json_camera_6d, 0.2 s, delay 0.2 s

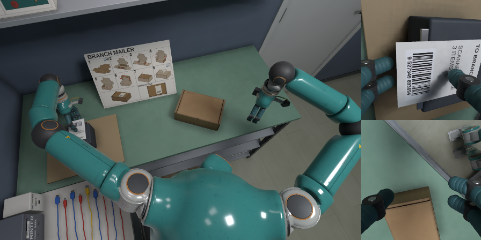R 307 -35 808, -1 46 89, -44 79 -42, 60, tips 0 -39 146, 12 38 147, -12 38 147. L -511 20 959, 10 75 66, 28 61 -74, 60, tips 0 39 146, 12 -38 147, -12 -38 146. Base. Camera 959, 1 -46 -89
{"right": {"position": [0.307, -0.035, 0.808], "rotation": [0.897, 0.396, -0.196, -0.441, 0.793, -0.421], "gripper": 0.060, "thumb": [0.000, -0.039, 0.146], "index": [0.012, 0.038, 0.147], "middle": [-0.012, 0.038, 0.147]}, "left": {"position": [-0.511, 0.020, 0.959], "rotation": [0.954, -0.257, 0.151, 0.283, 0.614, -0.737], "gripper": 0.060, "thumb": [0.000, 0.039, 0.146], "index": [0.012, -0.038, 0.147], "middle": [-0.012, -0.038, 0.146]}, "base": [0.000, 0.000, 0.000]}

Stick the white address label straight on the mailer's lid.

{"right": {"position": [0.308, -0.035, 0.807], "rotation": [0.897, 0.396, -0.196, -0.442, 0.792, -0.421], "gripper": 0.060, "thumb": [0.000, -0.039, 0.146], "index": [0.012, 0.038, 0.147], "middle": [-0.012, 0.038, 0.147]}, "left": {"position": [-0.504, 0.033, 0.939], "rotation": [0.954, -0.259, 0.150, 0.283, 0.619, -0.732], "gripper": 0.060, "thumb": [0.000, 0.039, 0.146], "index": [0.012, -0.038, 0.147], "middle": [-0.012, -0.038, 0.147]}, "base": [0.000, 0.000, 0.000]}
